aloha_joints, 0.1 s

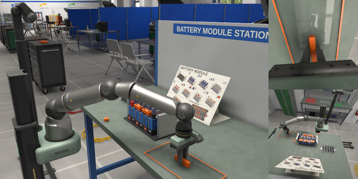R joints 55 62 -13 42 12 78 22, 402 -611 21, 0 0 -100, -100 -7 0, 15. Torso joints 446. Base. Camera -237 -1271 634, 50 81 -31, 85 -53 -2
[0.957, 1.074, -0.227, 0.727, 0.203, 1.358, 0.387, 0.14, 0.446, 0.000, 0.000, 0.000]

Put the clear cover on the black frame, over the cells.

[0.957, 1.069, -0.227, 0.729, 0.202, 1.360, 0.387, 0.00, 0.446, 0.000, 0.000, 0.000]
